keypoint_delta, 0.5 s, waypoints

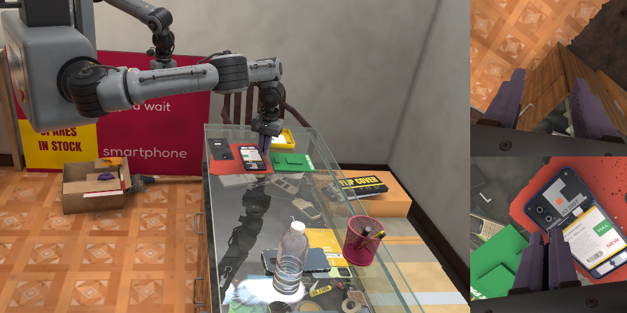R 165 703 1276, 0 100 0, -92 0 38, 9. L -235 662 1649, 0 100 -1, 83 0 56, 50. Base. Camera 1723, 5 50 87, 100 -9 0

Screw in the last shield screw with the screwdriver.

R498502502479500492520500508 L500500500 B500500500
